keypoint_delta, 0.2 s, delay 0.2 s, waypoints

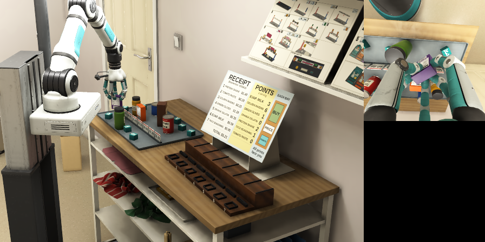R -328 856 2552, 1 100 0, 35 -1 94, 21, tips 0 -19 144, 30 -9 147, 9 15 144, -9 15 144, -31 -9 147. Base. Camera 1003, 0 36 93, 100 0 0

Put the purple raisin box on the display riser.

R514460483502500515497501484t500514492i468508483m496483491r504483491l532508483
